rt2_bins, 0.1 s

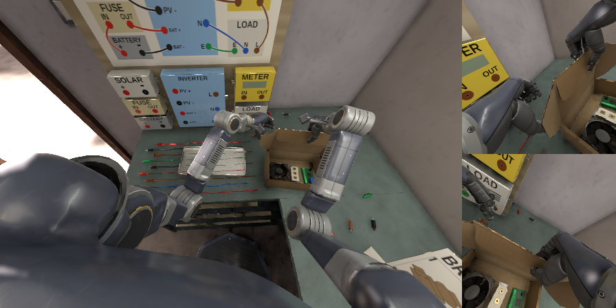R 599 -128 187, 5 0 -100, 99 15 5, 4, tips 15 26 124, 21 44 123, 5 45 124, -12 47 120, -27 49 109. L 579 39 165, 18 -41 -89, -92 24 -30, 55, tips 13 -12 124, 21 -82 125, 4 -82 125, -12 -83 122, -27 -84 109. Base. Head 20 55. Camera 101 26 664, 53 20 -83, 35 -94 0

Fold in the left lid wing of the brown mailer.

0 128 128 128 128 128 128 255 128 128 128 128 128 128 128 128 128 128 128 128 128 128 128 124 121 128 128 128 128 106 128 128 128 128 128 128 128 128 128 128 128 128 128 128 128 128 128 128 128 128
